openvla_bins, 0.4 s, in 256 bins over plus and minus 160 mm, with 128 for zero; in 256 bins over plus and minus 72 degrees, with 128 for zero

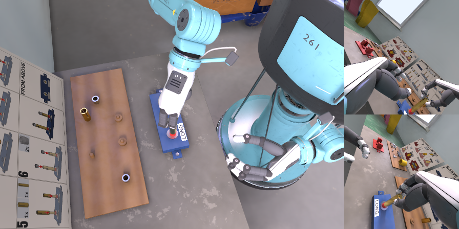R 3 8 677, -5 49 87, -47 76 -45, 10, tips 15 34 124, 23 60 125, 6 57 126. L 139 75 637, -93 -35 15, 38 -82 43, 31, tips 15 -23 124, 21 -70 125, 4 -70 125. Base. Camera 720, 3 -45 -89

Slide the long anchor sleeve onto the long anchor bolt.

128 129 130 128 128 128 0 128 125 129 129 129 128 128 129 128 128 128 128 128 128 128 84 128 128 128 128 128 128 128 128 128 128 128 128
